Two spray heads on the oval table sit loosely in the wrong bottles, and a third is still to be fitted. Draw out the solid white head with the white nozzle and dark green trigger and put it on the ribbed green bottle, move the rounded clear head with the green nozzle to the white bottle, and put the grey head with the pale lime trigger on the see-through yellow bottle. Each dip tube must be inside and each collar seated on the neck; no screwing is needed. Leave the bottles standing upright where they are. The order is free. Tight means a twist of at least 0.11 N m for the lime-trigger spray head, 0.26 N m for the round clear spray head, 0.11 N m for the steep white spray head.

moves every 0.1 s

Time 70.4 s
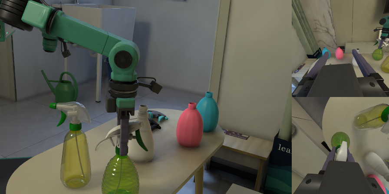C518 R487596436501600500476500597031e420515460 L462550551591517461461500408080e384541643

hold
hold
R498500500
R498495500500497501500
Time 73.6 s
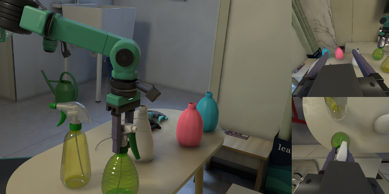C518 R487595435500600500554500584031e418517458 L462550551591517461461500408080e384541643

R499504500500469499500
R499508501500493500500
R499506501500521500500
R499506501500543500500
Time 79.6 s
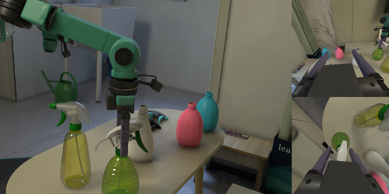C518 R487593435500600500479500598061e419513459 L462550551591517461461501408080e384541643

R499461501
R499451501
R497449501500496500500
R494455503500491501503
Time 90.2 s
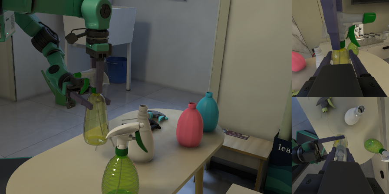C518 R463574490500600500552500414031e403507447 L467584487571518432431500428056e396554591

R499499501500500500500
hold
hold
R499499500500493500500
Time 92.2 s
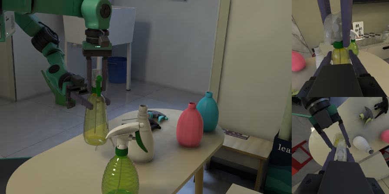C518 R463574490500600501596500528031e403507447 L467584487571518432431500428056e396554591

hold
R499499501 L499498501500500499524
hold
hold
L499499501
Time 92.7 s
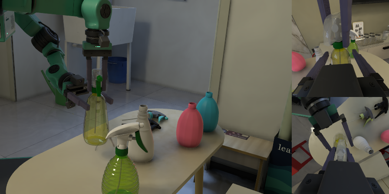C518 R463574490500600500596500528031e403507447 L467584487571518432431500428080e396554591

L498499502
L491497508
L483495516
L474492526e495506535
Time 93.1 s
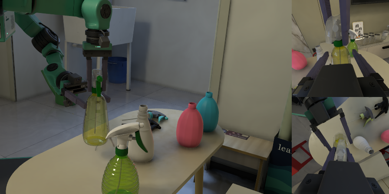C518 R463574490500600500596500528031e403507447 L463584490571518432431500428080e395556596

R500499500 L469489534e493503543
R503502494 L476483540499497500500e492500544
R508506486 L487477544499494500500e492496541
R515512475 L498473546500492499500e493492537
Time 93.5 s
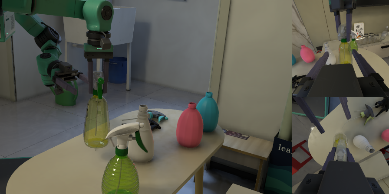C518 R465576487499600500596500528031e403507447 L454577507574518435434500425080e392556616

R519515468 L505471547500490499500e494489533
R520516467 L509470547499490499500e494488530
R519514470 L509470547499490499500e492487529
R514513478 L509469548500489499500e491486527
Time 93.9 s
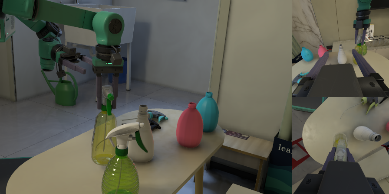C518 R474583473499600501596501528031e405508448 L457565528582518446445500416080e389550630

R508511486 L508470547500489499500e491485526
R504510493 L507472544500490499500e491485523
R501509498 L507475539500491499500e491486520
R499505500 L506481529499494499500
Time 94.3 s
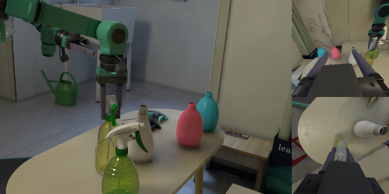C518 R476588469500600500596500528031e407508449 L460554544588518457456501410080e385544640

L503488518499496500500
L501493509
hold
hold
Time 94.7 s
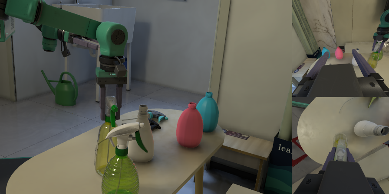C518 R476588469500600500596500528031e407508449 L461550551590518461460500408080e383542643

hold
hold
hold
L499500500
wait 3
R499497501
R499495501500503499500
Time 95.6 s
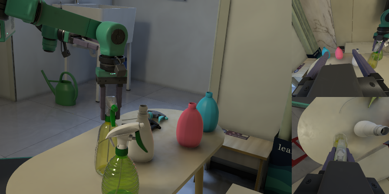C518 R476588469500600500596500527031e407508449 L462550551591517461461500408080e383542643

R500495500500521499500 L499499501
R499497500500539500500
R499499501500547501500
R500499501500549500500
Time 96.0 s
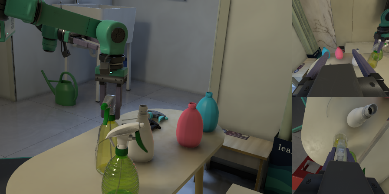C518 R476587469500600500595500470031e407508449 L461550551591517461461500408080e383542643

R499499500500549500500
R499498500500549500500e502497502
R499499500500549500500
R500498501500549500500
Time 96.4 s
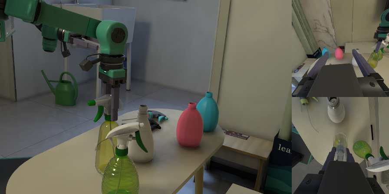C518 R476587469500600500549500413031e407508449 L461550551591517461461500408080e383542643

R499499501500549500500
R499499500500549500500
R499499500500549500500
R499498500500549500500e502498502
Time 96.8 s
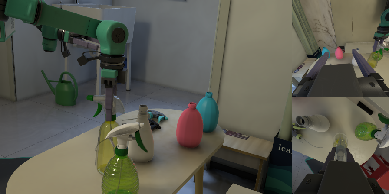C518 R477587469500600500486500401031e407509449 L462550551591517461461500408080e383542643

R499499500500549500500
R499498501500549500500
R499498501500549500500
R499499500500545500500
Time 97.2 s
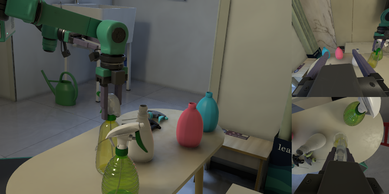C518 R477587469500600500422500437031e407508449 L462550551591517461461500408080e383542643

R499503500500528500500
R499507500500510499500
R499507501
R498508501500496500500e503498503
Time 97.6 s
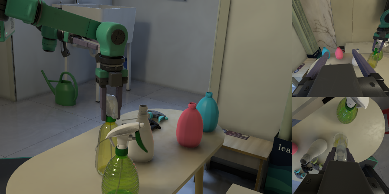C518 R476588469500600500409500458031e407509449 L461550551591517461461500408080e383542643

R499508500500476500500e501498501
R499508500500456500500e500501500
R499508499500447500500e500502500
R498508499500444500500e500501500
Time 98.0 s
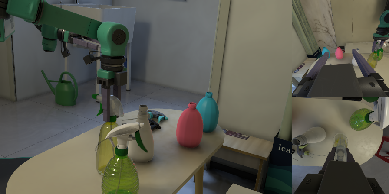C518 R477588470500600500452500412031e408508450 L461550551591517461461500408080e383542643

R498508499500444500500
R498508499500444500500
R498508499500444500500
R498508499500444500500
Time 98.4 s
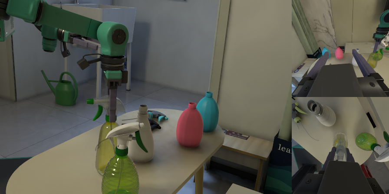C518 R477588470500600500533500406031e408508450 L461550551591517461461500408080e383542643

R498508499500444500500
R498508499500444500500e499500500
R498508499500444500500e500498501
R498508499500444500500
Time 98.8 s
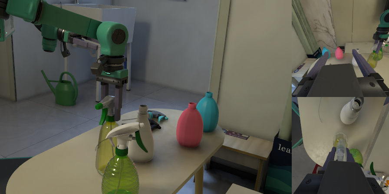C518 R477588470500600500592500461031e408508450 L461550551591517461461500408080e383542643

R497508499500444500500
R497508498500444500500
R498508498500444500500
R498508499500444500500
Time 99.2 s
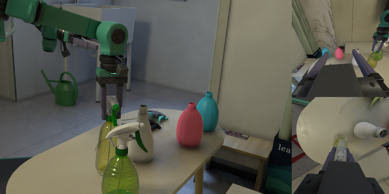C518 R477588470500600500591500542031e408509449 L461550551591517461461500408080e383542643

R498508499500444500500e502499502
R498508498500444500500
R498508498500444500500
R498508498500444500500
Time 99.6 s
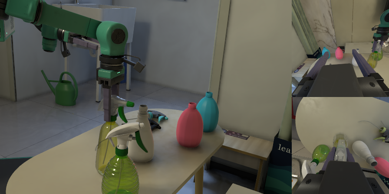C518 R477588470500600500540500592031e408508449 L461550551591517461461500408080e383542643

R498508498500443500500
R498508498500447500500
R498508499500467500500
hold
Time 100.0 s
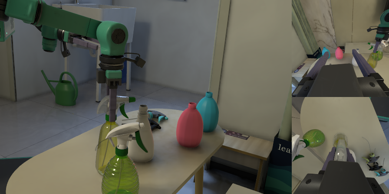C518 R477588470500600500471500596031e407509449 L461550551591517461461500408080e383542643

R498508499500497500500
hold
hold
R498501499
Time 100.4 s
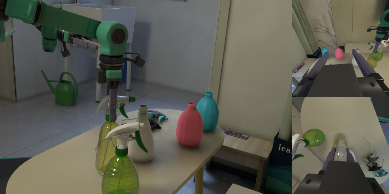C518 R477588470500600500470500595031e407509449 L461550551591517461461500408080e383542643

R498496499500503500500e498496500
R498495499500522500500
R498495500500542500500
R498497501499551500500
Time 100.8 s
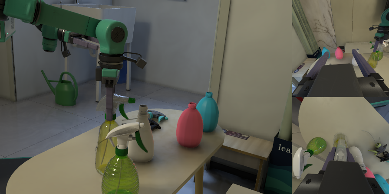C518 R476587469500600501513499599031e406508449 L461550551591517461461500408080e383542643

R499498501499553500500
R499499501500553500500
R500499501500553500500e502498502
R500499501500553500500
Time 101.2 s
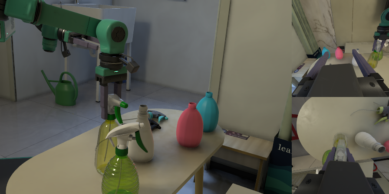C518 R476587469500600500574500567031e407508449 L462550551591517461461500408080e383542643

R499499501500553500500
R498499500500553500500
R499499500500553500500e502497502
R500499500500553500500
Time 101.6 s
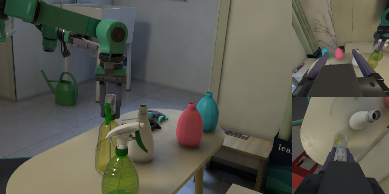C518 R476587469500600500600500493031e407508449 L462550551591517461461500408080e383542643

R500499501500553500500
R499499501500553500500
R499499500500553500500
R499499500500553500500
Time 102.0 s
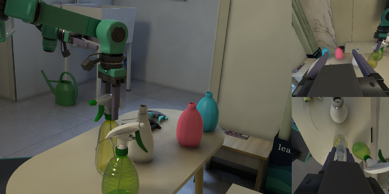C518 R477587469500600500555500417031e407508449 L462550551591517461461500408080e383542643

R499498500500553500500e502498502
R499499500500553500500
R499499501500553500500
R499499501500553500500
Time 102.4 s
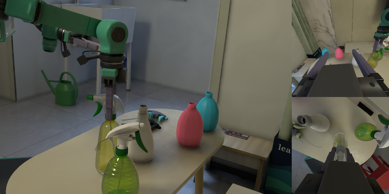C518 R477587469500600500478500402031e407508449 L462550551591517461461500408080e383542643

R499498500500553500500
R499499500500553500500e500498501
R499499500500553500500
R499498500500553500500
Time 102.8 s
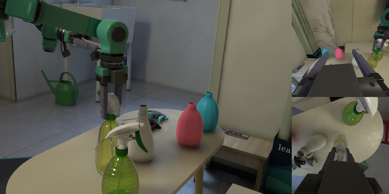C518 R477587469500600500414500449031e407508449 L462550551591517461461500408080e383542643

R499499501500553500500
R498499501500553500500e501499501
R499499501500553499500
R499498500500553499500
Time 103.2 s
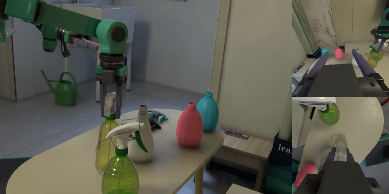C518 R476587469500600500404500527031e407508449 L462550551591517461461500408080e383542643

R499499500500550500500
R499504500500531500500e502499502
R499508501500507500500e503499502
R499506501500479500500e502499502
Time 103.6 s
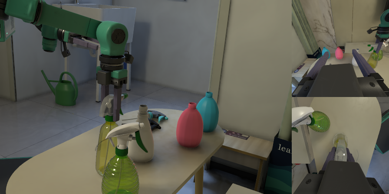C518 R477588469500600500417500555031e407508449 L461550551591517461461500408080e383542643

R499505501500457500500e502501501
R499505500500448500500e501500501
R498505499500446500500
R498505499500445500500
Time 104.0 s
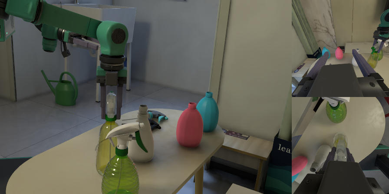C518 R477588469500600500402500482031e408508449 L461550551591517461461500408080e383542643

R498505499500445500500
R498505500500446500500
R498505500500446500500
R499505499500445500500e502499502
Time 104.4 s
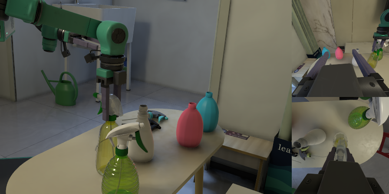C518 R477588469500600500445500416031e407509449 L461550551591517461461500408080e383542643

R499505499500445500500e501498501
R498505500500446500500
R498505500500446500500
R498505499500445500500
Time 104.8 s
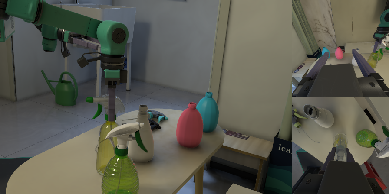C518 R477588470500600500512500401031e408508449 L461550551591517461461500408080e383542643

R498505499500445500500
R498505499500446500500e501499501
R498505499500446500500e501498501
R498505499500445500500
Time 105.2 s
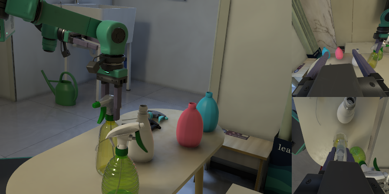C518 R477588470500600500586500449031e407508449 L461550551591517461461500408080e383542643

R498505499500445500500
R498505499500446500500
R498505499500446500500
R498505499500445500500
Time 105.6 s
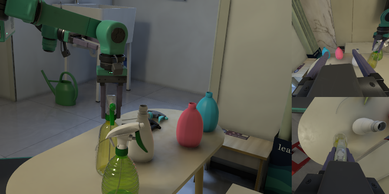C518 R477587470500600500596500527031e407509449 L461550551591517461461500408080e383542643

R498505499500445500500e500498501
R499505499500446500500
R499505499500446500500
R499505499500445500500
